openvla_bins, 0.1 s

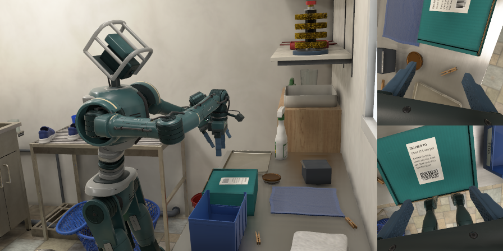R 127 94 1639, 6 97 23, -22 24 -95, 94. L 142 66 1842, 49 87 -10, -81 49 32, 77. Base. Camera 1598, -6 -97 -24

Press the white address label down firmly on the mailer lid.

done
